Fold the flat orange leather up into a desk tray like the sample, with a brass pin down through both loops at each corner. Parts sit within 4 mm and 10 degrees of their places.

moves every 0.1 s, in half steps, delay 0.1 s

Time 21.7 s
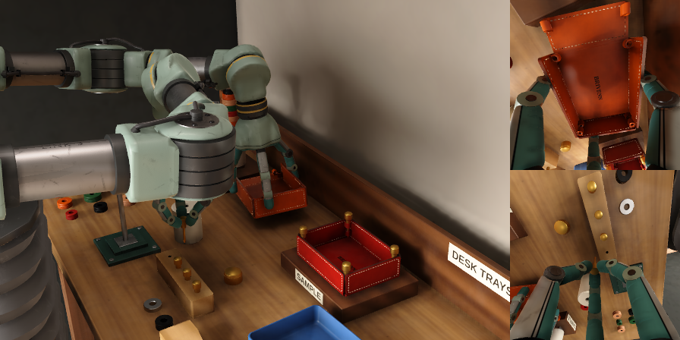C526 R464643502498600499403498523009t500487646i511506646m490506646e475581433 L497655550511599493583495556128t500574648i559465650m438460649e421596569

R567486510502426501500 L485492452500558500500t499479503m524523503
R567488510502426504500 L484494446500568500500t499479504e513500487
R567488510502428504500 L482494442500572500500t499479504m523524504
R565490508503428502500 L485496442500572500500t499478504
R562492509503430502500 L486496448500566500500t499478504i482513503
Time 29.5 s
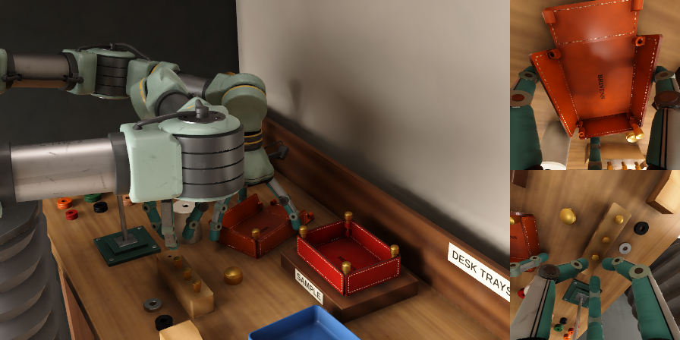C526 R459646491500600500410500456025t500480647i518510647m482510646e477580424 L490664531501599490595496468142t500589643i577456643m423456643e425598564

L497450498507500501500
L498436499507502501500t500496502i497501502m504502502
L503436502506518499500t500487504i490506504m511506504
L507446503506538499500i489506503
L511466509504556498500i490505502m508505502
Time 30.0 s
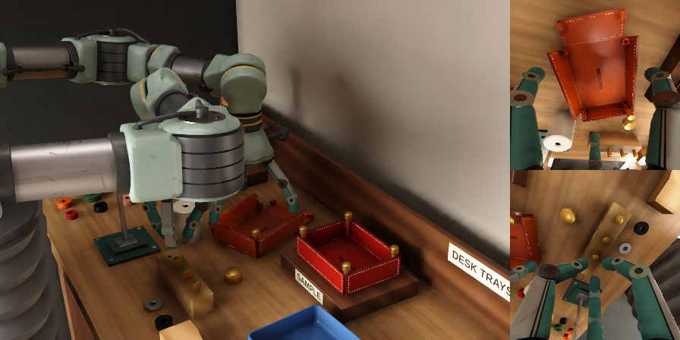C526 R459646491500600500410500456025t500480647i518510647m482510646e477580424 L490652531500600494591497460142t500579646i569460646m431460646e426590565

L516482512501568498500i495503500m505503500
L517494514500574497500t500499500i498501500m503502500e517488485
L519496515500576497500i499501500e519492482
L517498514500578497500t500501502i494504502m506503502
L517496514500578497500t500502500i500500501m500500501
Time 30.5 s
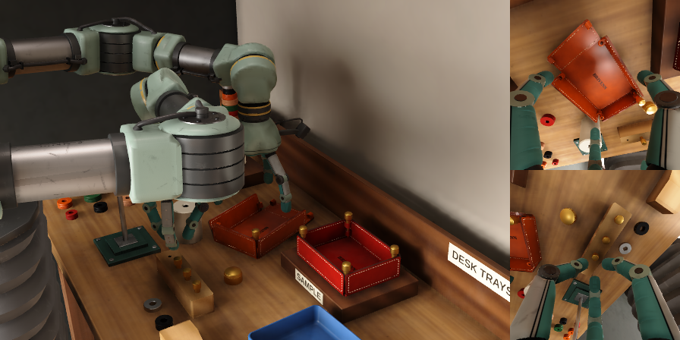C526 R459646491500600500410500456025t500480647i518510647m482510646e477580424 L494651535499600495558496418132t500576647i563464647m437464647e429586563

L517496514500578497500t500498500i501499500m499499500
L517498514500578497500t500497499i503498499
L516498515500576497500m499499499
L517496514497576498500
L517496514497578498500
